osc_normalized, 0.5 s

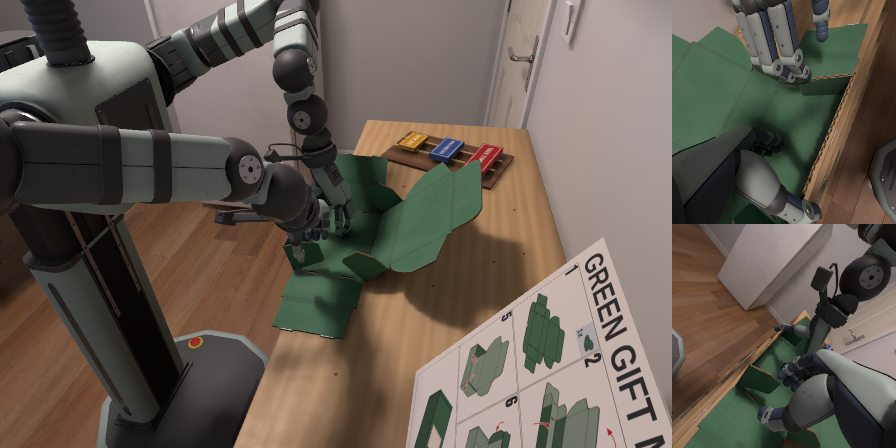R 433 -74 955, 0 6 -100, 3 100 6, 40, tips 13 13 104, 17 66 106, 4 66 105, -10 67 102. L 422 57 913, -36 10 -93, -87 31 37, 81, tips 13 6 103, 18 -89 104, 3 -86 106, -11 -90 103. Base. Camera 611 -583 1399, -19 78 -60, 98 22 -4

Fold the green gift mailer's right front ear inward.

[0.409, 0.026, 0.065, -0.097, -0.208, 0.255, 0.17, -0.003, 0.001, -0.003, 0.000, 0.000, 0.000, -0.001, 0.002, -0.003, 0.000, 0.001, -0.001, 0.003, 0.001, -0.002, 0.000, 0.000, 0.000, -1.00, 0.001, 0.025, 0.007, 0.000, 0.000, 0.000, -0.001, -0.014, -0.014, 0.000, 0.000, 0.000, 0.000, 0.000, 0.000]
